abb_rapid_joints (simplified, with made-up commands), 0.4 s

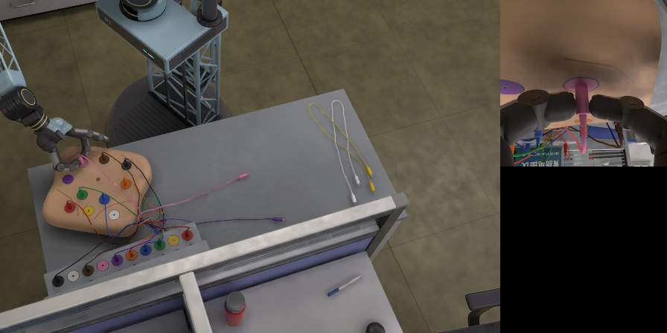R joints 48 82 76 119 -57 47 -137, 562 227 98, -20 59 -79, -97 -22 8, 10, tips 0 -18 157, 30 98 176, 0 15 159, -30 97 175. Torso joints 543. Base. Camera 952 1186 1811, -39 -28 -88, -67 74 6
MoveAbsJ [47.5,81.9,76.0,118.7,-57.5,47.0,-137.4], v10, fine, tool0;
g_MoveTo 9.9;
Set_thumb [0.0,-18.4,157.3];
Set_index [30.3,98.2,175.6];
Set_middle [0.0,14.8,159.2];
Set_ring [-30.3,97.4,175.3];
Set_torso [543.4];
Set_base [0.0,0.0,0.0];

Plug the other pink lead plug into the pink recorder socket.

MoveAbsJ [48.4,81.3,77.0,118.9,-56.5,47.8,-137.8], v20, fine, tool0;
g_MoveTo 15.8;
Set_thumb [0.0,-21.2,157.3];
Set_index [30.3,116.1,164.6];
Set_middle [0.0,18.3,159.7];
Set_ring [-30.3,114.4,165.3];
